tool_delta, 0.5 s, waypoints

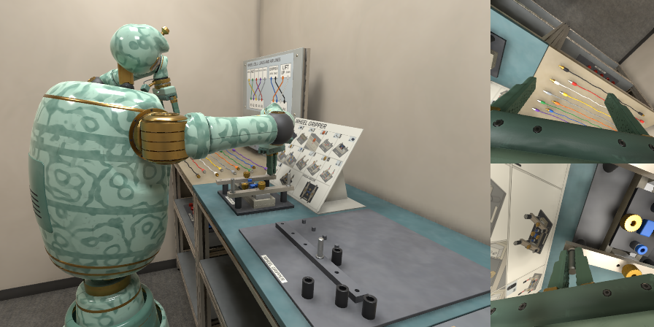R 101 304 1134, 0 100 -1, -64 0 -77, 11. L -305 115 1269, 16 98 13, -65 0 76, 110. Base. Camera 388, 0 24 97, 100 0 0

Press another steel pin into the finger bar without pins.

R498499498500500500489 L500500500 B500500500
